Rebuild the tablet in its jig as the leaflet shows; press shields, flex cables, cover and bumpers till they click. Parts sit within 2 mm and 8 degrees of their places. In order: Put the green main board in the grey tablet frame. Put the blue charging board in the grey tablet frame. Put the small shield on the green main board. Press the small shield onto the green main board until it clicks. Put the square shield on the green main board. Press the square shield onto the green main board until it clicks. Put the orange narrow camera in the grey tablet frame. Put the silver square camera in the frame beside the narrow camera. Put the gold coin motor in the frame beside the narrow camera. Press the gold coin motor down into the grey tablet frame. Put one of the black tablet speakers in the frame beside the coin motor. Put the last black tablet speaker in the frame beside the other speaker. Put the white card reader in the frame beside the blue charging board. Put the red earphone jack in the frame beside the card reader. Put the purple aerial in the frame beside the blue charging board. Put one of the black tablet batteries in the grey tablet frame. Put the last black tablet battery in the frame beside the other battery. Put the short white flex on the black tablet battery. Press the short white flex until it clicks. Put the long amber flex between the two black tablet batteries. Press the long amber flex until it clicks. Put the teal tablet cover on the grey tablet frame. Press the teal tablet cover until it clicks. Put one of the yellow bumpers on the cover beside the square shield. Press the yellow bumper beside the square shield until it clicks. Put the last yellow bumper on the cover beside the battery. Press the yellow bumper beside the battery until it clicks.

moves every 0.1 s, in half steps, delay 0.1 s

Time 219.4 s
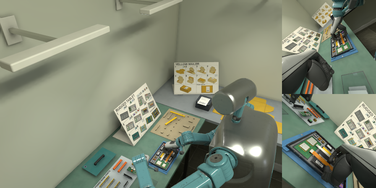C533 R546782498502600498416503554008t518530607i518563608m507543573e625762517 L505766459500600500487500401000t521457580i518456623m506457574e518707367

hold
R500480500 L518502515
R501456504500498500500 L537506535
R506436525500486500500 L556510552506500499500
R512432551500472500500e492482561 L572512567512500498500
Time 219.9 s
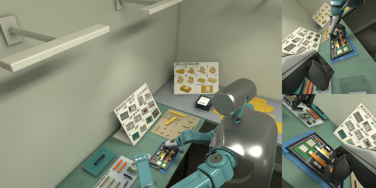C533 R546776499501600498415503553008t518530607i518564608m507543574e623761519 L510767463500600501487501401000t521457580i518456623m506457574e517710370

R522446585502462500500e516470610 L588516580517500497500
R530464611502458500500e548464626 L597516587519500497500
R534482623500456502500e576462616 L597518587521500497500
R534494621500456502500 L592518582521500497500
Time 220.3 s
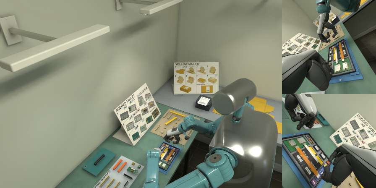C533 R551766518501600499404502527008t518530606i518564608m507543574e632754542 L528770480502599513488513402000t521457580i518456623m506457574e516719381

R532500611500458502500 L579518570519500497500
R528502598500464502500 L563516557516500499500
R522506577500476500500 L542518540
R515508555500488500500 L523520522
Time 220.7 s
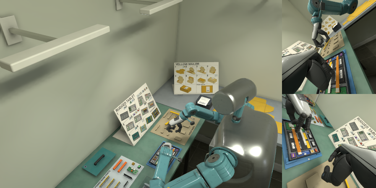C533 R557765540500600500400500500008t518530606i518564608m507543574e647746556 L544774495504597525488525404000t521457580i518456623m506457574e520731391

R507506530500494500500 L509518510
R504502511 L504514503
L500510498
R500500498 L498510498
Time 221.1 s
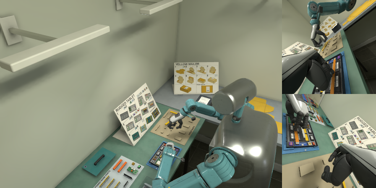C533 R559766546500600500400500495008t518530606i518564608m507543574e649744557 L546777497503597525488525404000t521457580i518456623m506457574e521733392

L498510498
L498512498
L498516498
L498520498i499498501
